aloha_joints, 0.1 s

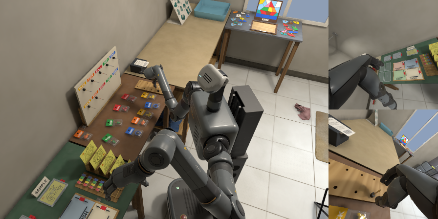R joints 13 11 71 108 135 100 -130, 228 -688 870, -4 -5 -100, -71 -70 6, 43, tips 17 17 124, 26 76 125, 6 77 124, -15 77 121. L joints 57 97 -3 105 98 -103 31, 467 387 1355, 0 0 -100, -100 0 0, 96, tips 17 13 122, 29 -106 123, 6 -107 125, -18 -107 121. Torso joints 652. Base. Camera 414 777 2098, -11 -69 -71, -99 15 1
[0.991, 1.698, -0.057, 1.839, 1.713, -1.799, 0.533, 1.00, 0.017, 0.013, 0.122, 0.029, -0.106, 0.123, 0.006, -0.107, 0.125, -0.018, -0.107, 0.121, 0.219, 0.199, 1.232, 1.891, 2.358, 1.740, -2.273, 0.45, 0.017, 0.017, 0.124, 0.026, 0.076, 0.125, 0.006, 0.077, 0.124, -0.015, 0.077, 0.121, 0.652, 0.000, 0.000, 0.000]

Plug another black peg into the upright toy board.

[0.992, 1.697, -0.058, 1.838, 1.712, -1.799, 0.533, 1.00, 0.017, 0.013, 0.122, 0.029, -0.106, 0.123, 0.006, -0.107, 0.125, -0.018, -0.107, 0.121, 0.210, 0.172, 1.236, 1.849, 2.355, 1.685, -2.220, 0.35, 0.017, 0.021, 0.124, 0.025, 0.070, 0.125, 0.006, 0.072, 0.124, -0.015, 0.073, 0.121, 0.652, 0.000, 0.000, 0.000]
